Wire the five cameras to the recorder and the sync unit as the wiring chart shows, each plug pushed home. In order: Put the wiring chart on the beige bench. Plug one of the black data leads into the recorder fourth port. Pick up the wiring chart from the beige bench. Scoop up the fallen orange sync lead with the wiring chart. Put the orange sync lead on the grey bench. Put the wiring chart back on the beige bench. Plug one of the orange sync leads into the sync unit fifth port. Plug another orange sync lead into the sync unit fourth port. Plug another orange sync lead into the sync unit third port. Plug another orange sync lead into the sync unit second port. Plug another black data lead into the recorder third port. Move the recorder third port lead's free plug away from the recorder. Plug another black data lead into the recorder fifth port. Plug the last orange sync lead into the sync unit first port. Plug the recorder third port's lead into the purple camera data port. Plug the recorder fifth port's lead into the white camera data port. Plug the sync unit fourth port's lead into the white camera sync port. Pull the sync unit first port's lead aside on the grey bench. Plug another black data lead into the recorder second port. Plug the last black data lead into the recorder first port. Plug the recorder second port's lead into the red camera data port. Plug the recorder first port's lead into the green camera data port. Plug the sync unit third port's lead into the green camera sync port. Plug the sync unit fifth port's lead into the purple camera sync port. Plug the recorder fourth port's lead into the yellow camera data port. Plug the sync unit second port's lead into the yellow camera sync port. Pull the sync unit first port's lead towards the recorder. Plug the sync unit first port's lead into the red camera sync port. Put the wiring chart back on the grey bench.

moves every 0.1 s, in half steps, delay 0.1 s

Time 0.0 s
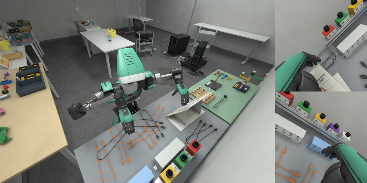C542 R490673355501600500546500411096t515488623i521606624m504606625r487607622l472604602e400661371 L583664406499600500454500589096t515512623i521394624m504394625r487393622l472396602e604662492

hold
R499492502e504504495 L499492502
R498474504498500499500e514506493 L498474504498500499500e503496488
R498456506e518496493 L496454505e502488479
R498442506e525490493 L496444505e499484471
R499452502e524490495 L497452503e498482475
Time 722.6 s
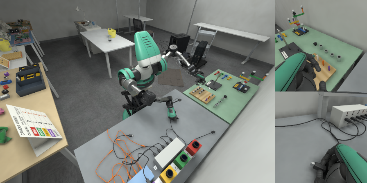C542 R602743413549587490479500402001t519533607i519554609m507545562r490542556l478542551e524659403 L671691482510587451402500480014t517473607i517432608m506457574r490460566l479461559e607637578

R496428492516508495500
R492418487526512495500
R488414479535516493500
R486418475536518492500t500503497i501492495
R481426471537518490500t500504497i501491495
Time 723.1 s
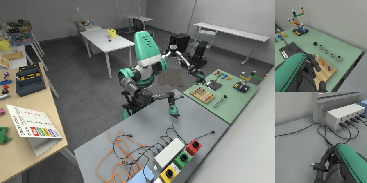C542 R601726411552586500472517405002t519532607i520553609m507545562r490543556l478542551e515650396 L671691482510587451402500480014t517473607i517432608m506457574r490460566l479461559e607637578

R479432467536518489500t500506497i501490494
R477440463537516487500t499504497i501491495
R475446459535516486500t499503498i501492495
R475452454535518486500t500501498i500493495
R473458453535518486500t500501498
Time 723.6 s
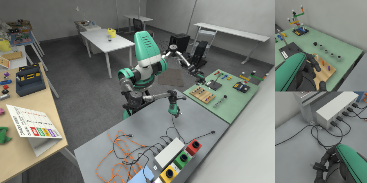C542 R596709403561577517462547421001t519533607i519554609m507545562r490543556l478542551e498647388 L671691482510587451402500480014t517473607i517432608m506457574r490460566l479461559e607637578

R473464450534518485500i501493496
R472470447533518482500
R472474444533518482500
R473478443532518481500
R475484444530518480500
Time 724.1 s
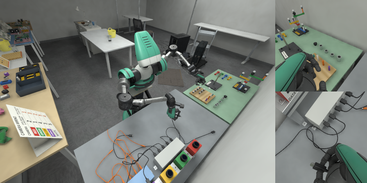C542 R589699391574561527460573445002t519532606i519553608m507545562r490543556l478542551e480650384 L671691482510587451402500480014t517473607i517432608m506457574r490460566l479461559e607637578

R476486442531518478500
R480490440531518478500
R481494438529520477500
R484498441528520476500
R485502439528520476500
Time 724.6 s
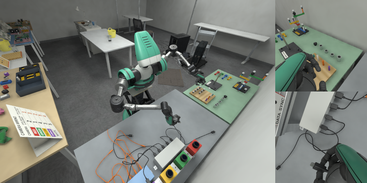C542 R584695376588539527468591473002t519532606i519553608m507545562r490543556l478542551e467657384 L671691482510587451402500480014t517473607i517432608m506457574r490460566l479461559e607637578

R491502441527518473500
R494506441527518473500
R500508440525520473500t500503498i502492496e490522503
R505510439523520475500t500504498i502491495
R511508441516514482500t500506497i501490494
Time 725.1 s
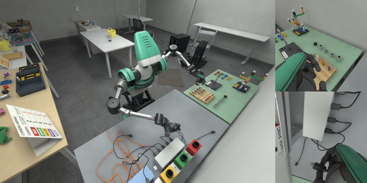C542 R583695361598513517487599499002t519532607i520553609m507545562r490543556l478542551e461664385 L670691482510587451402500480014t517473607i517432608m506457574r490460566l479461559e607637578

R515508449t500507496i499489492
R512502467t500506495i497490492
R505502486i499489492
Rt500505496i501490493
Rt500501498i501492495
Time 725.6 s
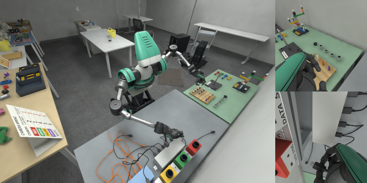C542 R585697350599504512495600507001t519533607i520554609m507545562r490543556l478542551e465667385 L671691482510587451402500480014t517473607i517432608m506457574r490460566l479461559e607637578

Ri500493495
R506498492499494502500t499503497i500491494
R519494477496478502500t500504497
R531488465496466502500
R532488464498464503500
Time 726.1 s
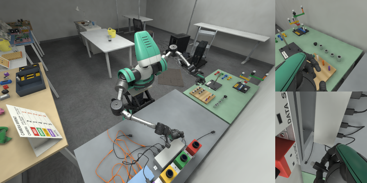C542 R587696349598505518494600505001t519533607i519553608m507545562r490543556l478542551e469667385 L670690482510587451402500480014t517473607i517432608m506457574r490460566l479461559e607637578

R527490470498472503500t499505497i502490494
R520494480497484500500t499506496i502488492
R510496487t500508495i503487491
hold
R500500497t499503497i501490494
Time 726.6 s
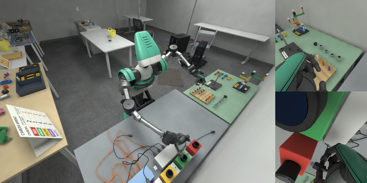C542 R592695343592506538492600502001t520533607i520554609m507545562r490543556l478542551e490666386 L671691482510587451402500480014t517473607i517432608m506457574r490460566l479461559e607637578

Ri502491494
hold
hold
hold
R502498501497500498500
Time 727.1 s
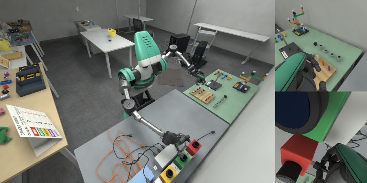C542 R592695343593506537492600502001t520533607i519554608m507545562r490543556l478542551e490666386 L671691482510587451402500480014t517473607i517432608m506457574r490460566l479461559e607637578

R503496500494500495500
R504498498
R504500498
R504500498
R504498495
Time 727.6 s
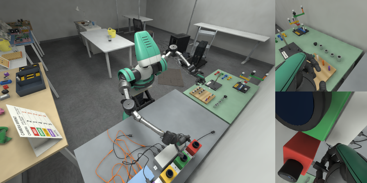C542 R593694342593505537494600499001t520533607i519554608m507545562r490543556l478542551e489666386 L671691482510587451402500480014t517473607i517432608m506457574r490460566l479461559e607637578

R505498494i502490494
Rt499505497i502488493
Rt500507496i503487492
R503498492t500508495i502486490
Rt501510494i503484489
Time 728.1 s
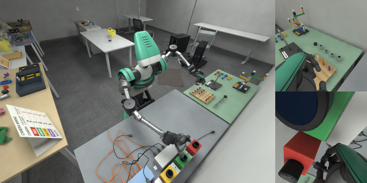C542 R593694342593506537494600499001t519534606i519554608m507545562r490543556l478542551e491666386 L670690483510587451402500480014t517473607i517432608m506457574r490460566l479461559e607637578

Rt501511493i504483488
Rt501511494
R502500497
R501500498
R499498502
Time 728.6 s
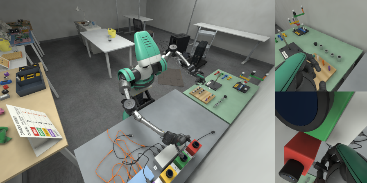C542 R593694342593506537494600499001t518534606i519553608m507545562r490543556l478542551e491666386 L670690483510587451402500480014t517473607i517432608m506457574r490460566l479461559e607637578

R496498505
R495498504
R496500505t500507495i503487491
Rt499502498i502491495
hold
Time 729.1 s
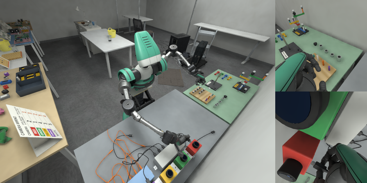C542 R593694343593505537494600499001t519534607i519553608m507545562r490543556l478542551e489666386 L671691482510587451402500480014t517473607i517432608m506457574r490460566l479461559e607637578

hold
R503500500i502491494
R506502499
R506502499
R504500498
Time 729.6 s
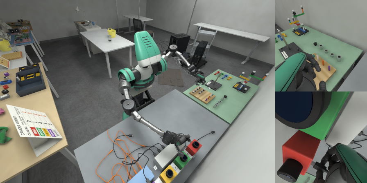C542 R594695343593505537494600499001t519533607i519553608m507545562r490543556l478542551e489666386 L671691482510587451402500480014t517473607i517432608m506457574r490460566l479461559e607637578

R502498497
R504498495
R502498494
R503498492t499505497i502489493
Rt500506496i503488492
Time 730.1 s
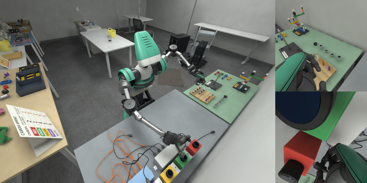C542 R594695342593506537494600499001t519533607i519554608m507545562r490543556l478542551e491666386 L670690483510587451402500480014t517473607i517432608m506457574r490460566l479461559e607637578

Rt501508495i503486491
R502498494t501509495i503485490
Rt501510494i504484489
Rt501511493i504483488
R503500492
R504500491
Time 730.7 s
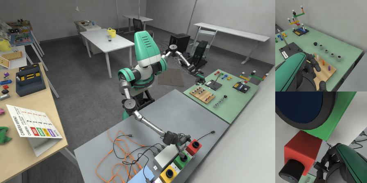C542 R594695342593506537494600499001t519534606i519553608m507545562r490543556l478542551e492666386 L670690483510587451402500480014t517473607i517432608m506457574r490460566l479461559e607637578

R506498489
R503498490
hold
hold
R499498494
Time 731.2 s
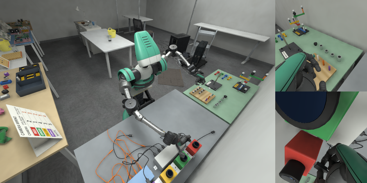C542 R595695342593506537494600500000t518534606i519553608m507545562r490543556l478542551e493666387 L670690483510587451402500480014t517473607i517432608m506457574r490460566l479461559e607637578

R496498499
R493500502
R492500504
hold
R496498505t500507496i503487492
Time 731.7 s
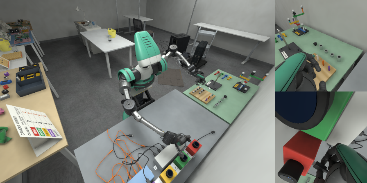C542 R594695342593506537494600499001t519534607i519553608m507545562r490543556l478542551e490666386 L671691482510587451402500480014t517473607i517432608m506457574r490460566l479461559e607637578

Rt499502498i502491494
hold
hold
R501498498498496499500
R500498497498492499500
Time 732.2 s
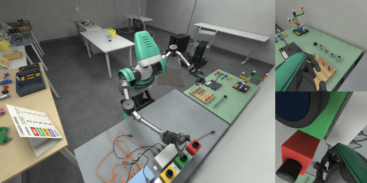C542 R593695343593505537494600499001t519533607i519553608m507545562r490543556l478542551e489666386 L671691482510587451402500480014t517473607i517432608m506457574r490460566l479461559e607637578

R501498496
R504500495
R504498495
R504498495
R502498494t499505497i502489493
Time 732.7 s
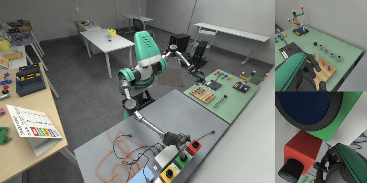C542 R594695342591505540495600498001t519533607i519553608m507545562r490543556l478542551e493666387 L670691482510587451402500480014t517473607i517432608m506457574r490460566l479461559e607637578

R505500494t500506496i503488492
Rt501508495i503487491
Rt501509495i503485490
Rt502510494i504484489
Rt502511494
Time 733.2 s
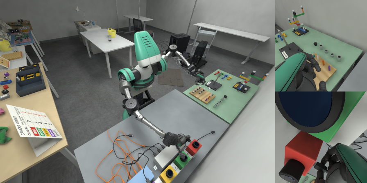C542 R594695342591505540495600499001t518534606i519553608m507545562r490543556l478542551e494666387 L670690483510587451402500480014t517473607i517432608m506457574r490460566l479461559e607637578

hold
R502498497
R501498498
R499498502
R496500505
hold
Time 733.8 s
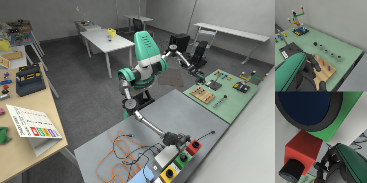C542 R594695342592505540495600498001t519534607i519553608m507545562r490543556l478542551e493666386 L670691482510587451402500480014t517473607i517432608m506457574r490460566l479461559e607637578

R498500503t500509494i503485490
Rt500504497i502489493
Rt500502498i502491495
hold
hold
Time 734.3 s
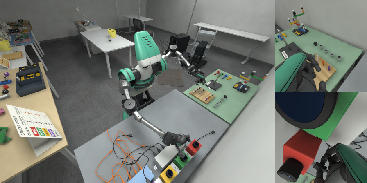C542 R593695343592505540495600498001t519533607i520553608m507545562r490543556l478542551e491666386 L671691482510587451402500480014t517473607i517432608m506457574r490460566l479461559e607637578

R500500500
R503502502
R504504505500498500500
hold
R502500501
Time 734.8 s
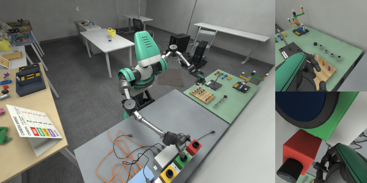C542 R594695343591505540495600498001t519533607i519553608m507545562r490543556l478542551e492666386 L671691482510587451402500480014t517473607i517432608m506457574r490460566l479461559e607637578

hold
hold
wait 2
R500500500
R501500498
hold
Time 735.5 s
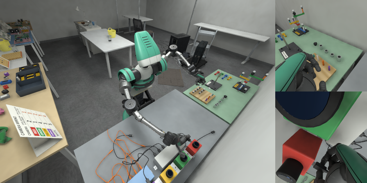C542 R594695343591505541495600498001t519533607i519553608m507545562r490543556l478542551e492666386 L671691482510587451402500480014t517473607i517432608m506457574r490460566l479461559e607637578

R502498497
R504500495
R504500495
R504500495
Rt500505497i502489493
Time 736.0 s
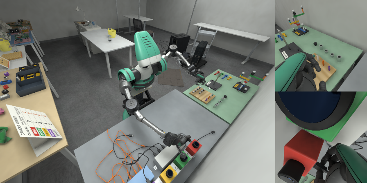C542 R595695343591505541495600498001t519533607i519553608m507545562r490543556l478542551e494666387 L670691482510587451402500480014t517473607i517432608m506457574r490460566l479461559e607637578

Rt500506496i503488492
Rt501508495i503487491
Rt501509495i503485490
R501498498t501511494i504484489
R500498497t502516490i505480484
R498498493t502518489i505479483
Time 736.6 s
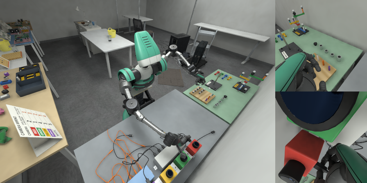C542 R595695342591505541495600499001t519533607i519553608m507545562r490543556l478542551e495666387 L670690482510587451402500480014t517473607i517432608m506457574r490460566l479461559e607637578

R497498490
R500498490
R501498488
R505496486
R505496484
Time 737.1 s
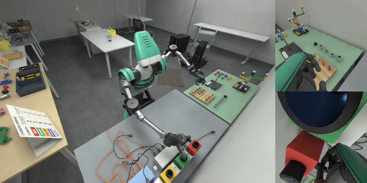C542 R595695342591505541495600499000t518534607i519553608m507545562r490543556l478542551e497666388 L670690483510587451402500480014t517473607i517432608m506457574r490460566l479461559e607637578

R506496482498502499500
R506496482
R506496482t502518488i505479484
R505494484
R506494485
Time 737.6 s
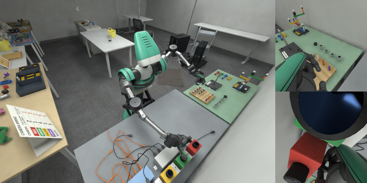C542 R596695340591505541495600499000t517534606i519553608m507545562r490543556l478542551e502664390 L670690483510587451402500480014t517473607i517432608m506457574r490460566l479461559e607637578

hold
R505494486e546482522
Re548482523
hold
R504494491
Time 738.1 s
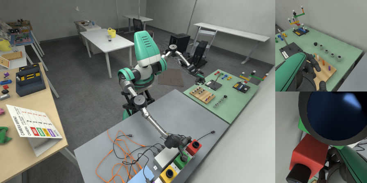C542 R596695339591505541495600499000t513535606i519554609m507545562r490543556l478542551e511662394 L670690483510586451402500480014t517473607i517432608m506457574r490460566l479461559e607637578

hold
hold
Rt506514493i504482488e472504484
R501494496t502505498i501493497
R496496499t500499500i500499500
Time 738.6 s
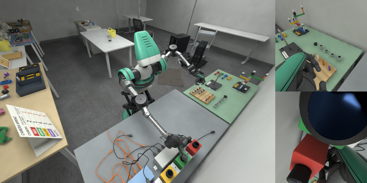C542 R596695339591505541495600499000t513535606i519555609m507545562r490543556l478542551e511662393 L670690483510587451402500480014t517473607i517432608m506457574r490460566l479461559e607637578

R494496505t500498500i500501500
R492496507t500498499
R488496506t500497500i500501499
R475496504t501494500i500505498m500499502r500499501l500499501
R460494503t502495500i499509497m500499506r500497503l500500503
